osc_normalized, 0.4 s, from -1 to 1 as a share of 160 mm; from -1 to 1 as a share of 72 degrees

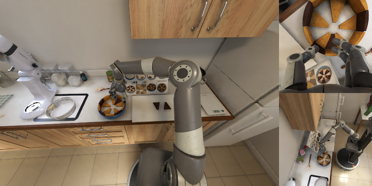R 484 429 94, -5 11 -99, 36 93 8, 40, tips 0 -34 176, 30 30 178, 0 30 178, -30 125 157. Base. Head 11 47. Camera 18 172 694, 67 13 -73, 18 -98 0

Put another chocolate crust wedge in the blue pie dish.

[0.129, -0.652, 0.004, -0.024, -0.013, 0.013, 0.50, 0.000, 0.000, 0.000, 0.000, 0.000, 0.000, 0.000, 0.000, 0.000, 0.000, 0.000, 0.000, 0.000, 0.000, 0.000, 0.000, 0.000]
